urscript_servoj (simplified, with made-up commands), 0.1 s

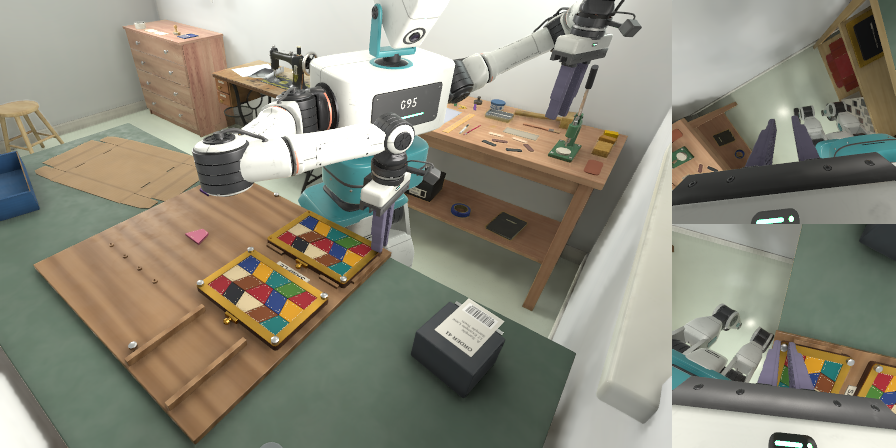R joints 100 51 -90 135 -80 91 59, 307 -174 43, 0 0 -100, 43 -90 0, 14. L joints 140 62 -99 109 126 -115 53, 329 301 261, 0 0 -100, 0 -100 0, 29. Torso joints 345. Base. Camera 817 -608 602, -67 42 -61, 52 86 2
right: servoj([1.7391, 0.8885, -1.5726, 2.3590, -1.4043, 1.5911, 1.0286])
right: rq_move(227)
left: servoj([2.4507, 1.0806, -1.7284, 1.9022, 2.1948, -2.0061, 0.9315])
left: rq_move(197)
set_torso([0.345])
set_base([0.000, 0.000, 0.0000])

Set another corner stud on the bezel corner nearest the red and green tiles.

right: rq_move(200)
set_base([0.000, 0.000, 0.0001])
